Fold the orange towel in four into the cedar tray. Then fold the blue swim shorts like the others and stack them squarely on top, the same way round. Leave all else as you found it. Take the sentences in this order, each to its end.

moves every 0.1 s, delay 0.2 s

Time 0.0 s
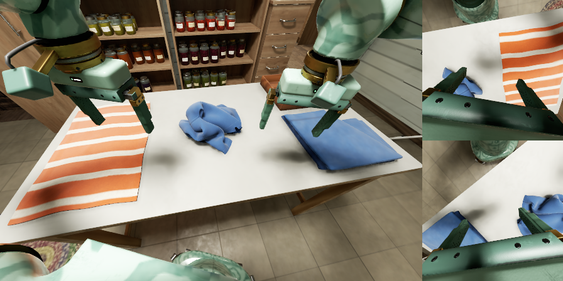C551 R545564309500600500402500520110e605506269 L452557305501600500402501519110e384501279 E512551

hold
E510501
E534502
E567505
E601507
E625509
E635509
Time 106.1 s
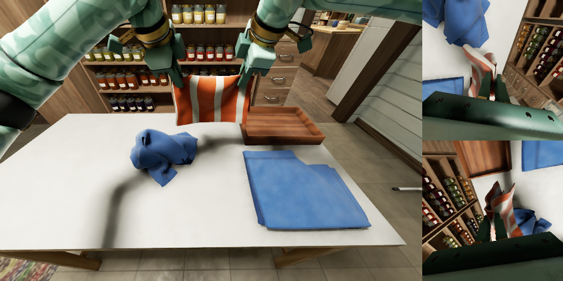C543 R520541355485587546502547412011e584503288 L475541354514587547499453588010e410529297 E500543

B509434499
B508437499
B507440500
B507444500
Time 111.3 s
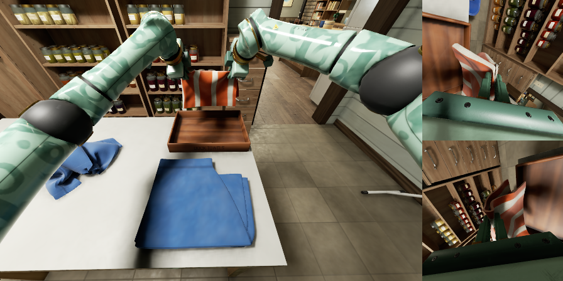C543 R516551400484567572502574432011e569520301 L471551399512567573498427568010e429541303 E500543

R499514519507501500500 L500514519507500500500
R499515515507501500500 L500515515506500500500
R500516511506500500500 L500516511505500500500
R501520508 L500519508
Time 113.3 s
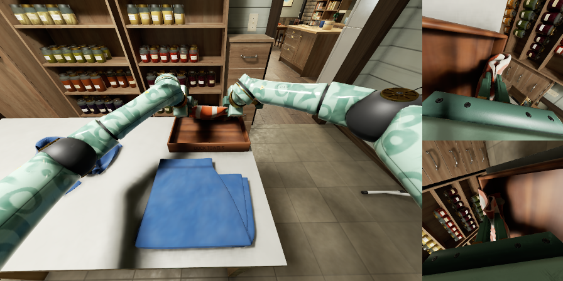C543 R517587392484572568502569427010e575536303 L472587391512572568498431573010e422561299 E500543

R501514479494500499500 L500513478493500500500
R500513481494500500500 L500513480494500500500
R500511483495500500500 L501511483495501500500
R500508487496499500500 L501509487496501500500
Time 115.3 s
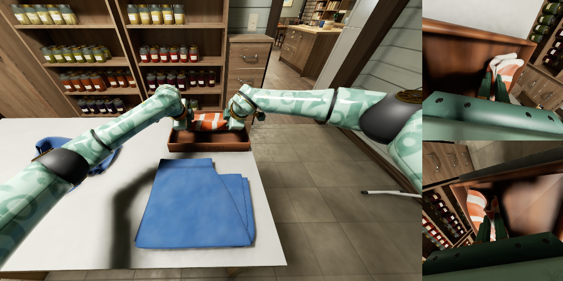C543 R517596379485581556502557418010e580536302 L473596378512581557498443582010e417566296 E500543

R501506487499500500500 L500506487499500500500
R501507484 L500507484
R500508484 L500508483498500500500
R501507486499500500500e506498498 L500507485
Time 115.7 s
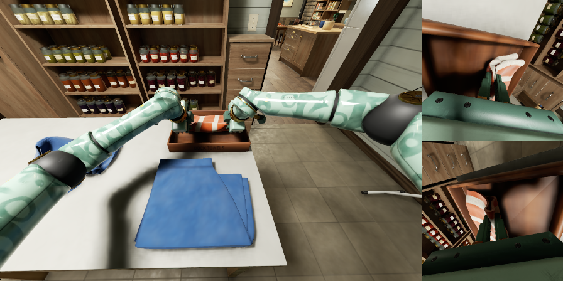C543 R517597376485581556502557418010e582536302 L472597375512581557498443582010e415567295 E500543

R501505489 L500505489
R500503492 L500503492
R500502495499500500500
L500500498
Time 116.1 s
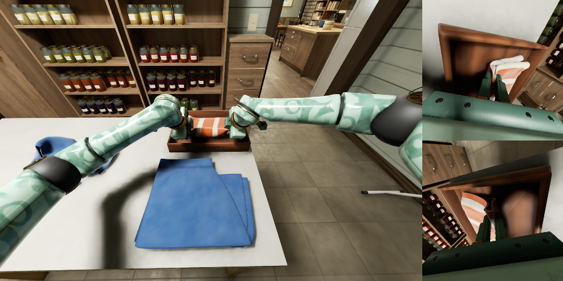C543 R518600370485582556502557418010e585536301 L473600369513582556498444583010e412569293 E500543

hold
hold
R500498499500500500510 L500499499500500500510
R500498499500500500514 L500499499500500500514
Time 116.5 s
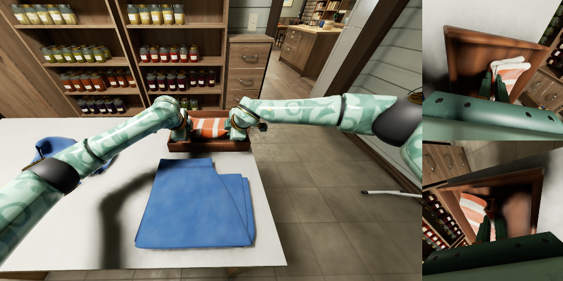C543 R518601369484582555502556417010e585536301 L472601368512582556498444583010e411570292 E500543

R500498498 L500498498
R500498498500500500511 L500498498500500500512
R500497498
L500498499
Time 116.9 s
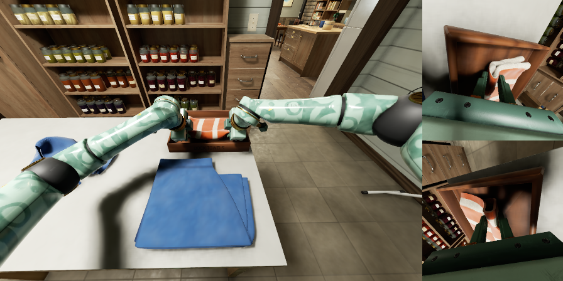C543 R518601369484582555502556417024e585536301 L472601368512582556498444583024e411570292 E500543

R500499499499500500500
R500499499
hold
hold
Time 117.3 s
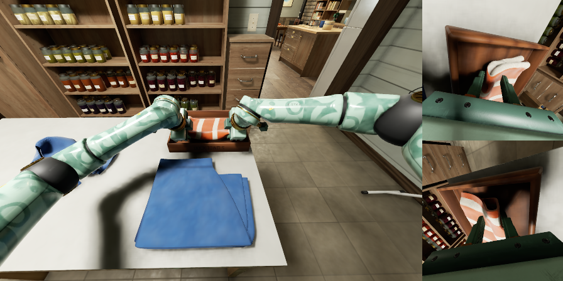C543 R518600369485582555502556417035e585536300 L472600367512582556498444583036e411569292 E500543

R500495496 L500495496499500500500
R501490493500500500503 L500489493499500500503
R502483489499500500500 L499483489498500500500
R502479487498500500505 L498480486497500501500
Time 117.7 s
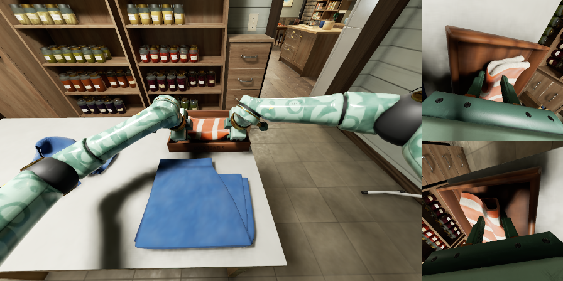C543 R518600368485582554502555417035e586535300 L473600367512582555498444583036e411569292 E500543

R503478485497500500500 L496478485497500501500
R504478485496500500500 L496478485496500500500
R505479484495500500500 L495479484495500500500
R506479484495500500500 L494479484495500500500
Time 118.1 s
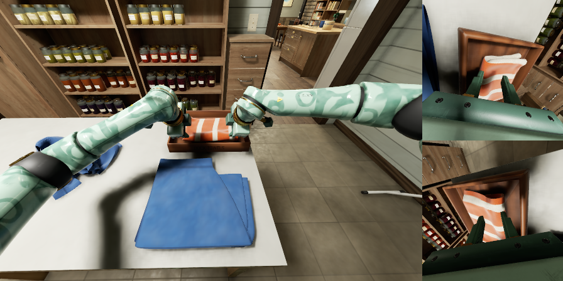C543 R519592363485584553502554416040e589530299 L472592362512584553498447585039e409565293 E500543

R507480484495500500500 L492479484495500500500
R508480484495500500500e508484492 L492480484494500500500
R510480485495500500500 L491480484494500500500
R510480484494500500500 L490480484495501500500
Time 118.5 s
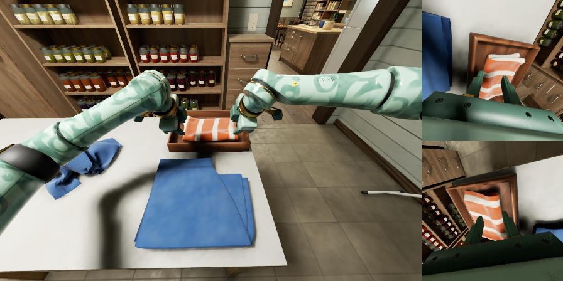C543 R521584358485587548502548413040e593525296 L470584356512587548497452588039e405559293 E500543

R510483485495500500500 L490483485495500501500
R509485487496500499500 L491485487495500501500
R508489490497500499500 L493489490496500500500
R506492493497500500500 L494492493
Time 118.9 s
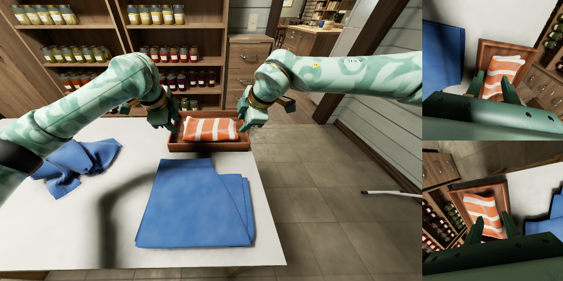C543 R525577352485590541502542409040e597519292 L466577350513590542497458591039e401552293 E500543

L497496496499500500500
R501498499 L499498498
hold
hold
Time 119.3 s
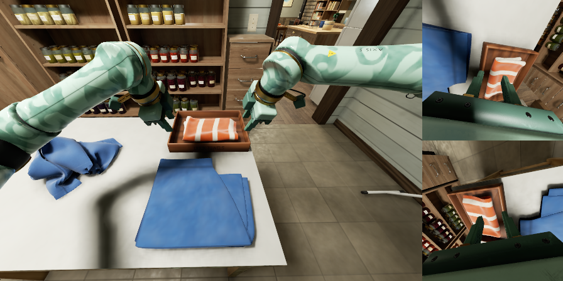C543 R528572348485592537502538408040e599517290 L463572346513592538497462593039e399549292 E500543

B500501500
B500506500
B499512500
B499519500
B499526501
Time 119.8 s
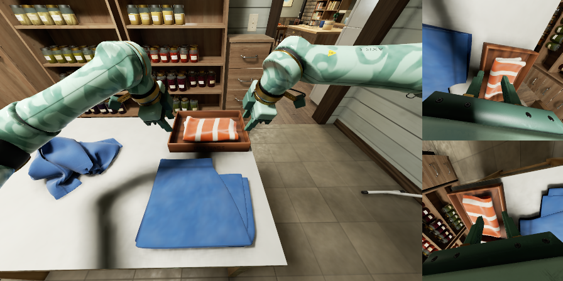C543 R528572348485592537502538407040e598517290 L463572346512592537497463593039e399548292 E500543

B498532501
B497538501
B497544501
B497549501
